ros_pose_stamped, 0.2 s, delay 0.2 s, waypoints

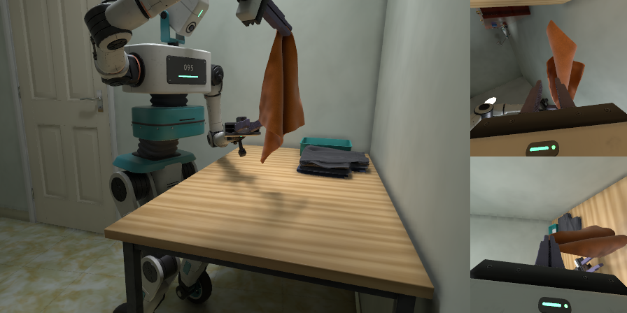R 563 -41 1275, 13 90 -42, -6 -42 -91, 3. L 450 -12 1006, 75 -60 28, 62 78 0, 35. Base. Camera 997 -857 1120, -58 79 -22, 80 59 2
right_pose: {position: {x: 0.5627, y: -0.0408, z: 1.2748}, orientation: {x: -0.841, y: 0.061, z: -0.039, w: 0.536}}
right_gripper: {position: 0.0028}
left_pose: {position: {x: 0.4503, y: -0.0123, z: 1.0059}, orientation: {x: 0.197, y: 0.567, z: -0.263, w: 0.755}}
left_gripper: {position: 0.0346}
base: {forward: 0.0000, left: 0.0000, turn_left: 0.000}

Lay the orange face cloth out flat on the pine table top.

right_pose: {position: {x: 0.5629, y: -0.0404, z: 1.2750}, orientation: {x: -0.842, y: 0.063, z: -0.043, w: 0.535}}
right_gripper: {position: 0.0003}
left_pose: {position: {x: 0.4523, y: -0.0183, z: 1.0079}, orientation: {x: 0.197, y: 0.567, z: -0.264, w: 0.755}}
